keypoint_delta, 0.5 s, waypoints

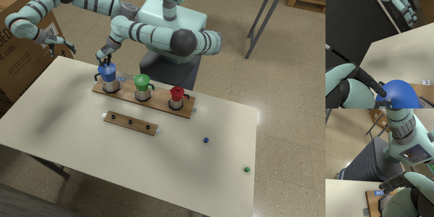R -450 644 727, 0 100 0, 91 0 42, 81, tips 13 -8 104, 18 87 105, 4 87 105. L -242 652 670, -4 100 6, 83 0 55, 3, tips 12 -28 105, 13 -50 105, 5 -37 61. Base. Camera 821, 4 83 55, 100 -4 0

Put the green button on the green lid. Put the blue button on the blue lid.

R500500500t500500500i500501500m500500500 L495475508514501489506501484t500502500i499498500m500500500 B500500500
